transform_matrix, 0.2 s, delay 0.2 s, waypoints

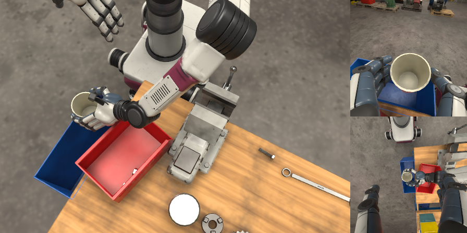R 458 47 447, 0 0 -100, 0 100 0, 126, tips 0 -75 145, 23 74 147, 0 74 147, -23 74 147. L 577 30 126, 15 -84 -52, -99 -17 -1, 81, tips 0 54 145, 23 -43 147, 0 -45 147, -23 -43 146. Camera 768 436 1053, -30 -15 -94, -47 88 1
right matrix: -1.000 0.000 0.000 0.458 0.000 1.000 0.000 0.047 0.000 0.000 -1.000 0.447; gripper: 0.126; thumb: 0.000 -0.075 0.145; index: 0.023 0.074 0.147; middle: 0.000 0.074 0.147; ring: -0.023 0.074 0.147
left matrix: 0.078 -0.986 0.147 0.577 -0.515 -0.166 -0.841 0.030 0.854 -0.010 -0.520 0.126; gripper: 0.081; thumb: 0.000 0.054 0.145; index: 0.023 -0.043 0.147; middle: 0.000 -0.045 0.147; ring: -0.023 -0.043 0.146

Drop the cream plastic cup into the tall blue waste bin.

left matrix: 0.077 -0.986 0.146 0.577 -0.514 -0.165 -0.842 0.031 0.854 -0.010 -0.519 0.137; gripper: 0.112; thumb: 0.000 0.072 0.145; index: 0.023 -0.064 0.147; middle: 0.000 -0.063 0.147; ring: -0.023 -0.065 0.147
